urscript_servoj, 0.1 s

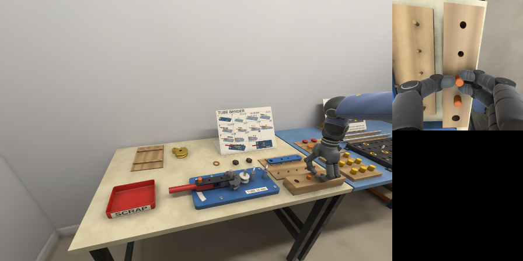R joints 121 40 -135 89 -70 25 -74, 833 -414 58, -6 -3 -100, -89 -46 6, 5, tips 0 -15 158, 15 12 160, -15 12 160. Torso joints 589. Base. Camera 146 17 585, 86 24 -44, 26 -97 -1
servoj([2.1098, 0.6905, -2.3549, 1.5451, -1.2244, 0.4298, -1.2966])
rq_move(247)
set_thumb([0.000, -0.015, 0.158])
set_index([0.015, 0.012, 0.160])
set_middle([-0.015, 0.012, 0.160])
set_torso([0.589])
set_base([0.000, 0.000, 0.0000])

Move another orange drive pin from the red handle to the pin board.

servoj([2.1115, 0.6909, -2.3549, 1.5453, -1.2257, 0.4309, -1.2975])
rq_move(250)
set_thumb([0.000, -0.015, 0.157])
set_index([0.015, 0.011, 0.160])
set_middle([-0.015, 0.011, 0.160])
set_base([0.000, 0.000, 0.0004])
